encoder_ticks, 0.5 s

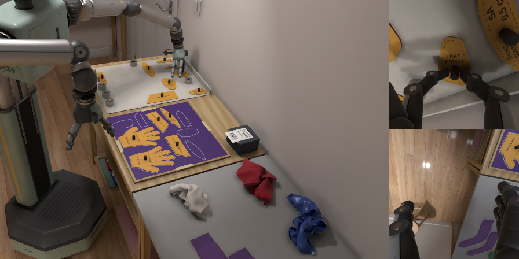R joints 138 47 -130 110 -78 28 85, 491 -300 339, -1 0 -100, 50 87 0, 126, tips 0 -75 145, 23 74 147, 0 74 147, -23 74 147. L joints 71 68 -111 36 -45 32 -14, 453 759 30, 22 -3 -97, -4 100 -5, 16, tips 0 18 145, 23 -102 129, 0 -15 147, -23 -102 129. Torso joints 793. Base. Camera 1064 -1123 1197, -19 75 -63, 94 32 10
3613,2585,570,3303,1166,2365,3014,126,0,-75,145,23,74,147,0,74,147,-23,74,147,2852,2827,780,2459,1535,2416,1887,16,0,18,145,23,-102,129,0,-15,147,-23,-102,129,793,0,0,2048

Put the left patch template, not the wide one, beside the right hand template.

3613,2584,570,3303,1166,2366,3014,126,0,-75,145,23,74,147,0,74,147,-23,74,147,2848,2825,781,2457,1538,2418,1888,0,0,3,140,23,-96,134,0,7,138,-23,-96,134,793,0,0,2048
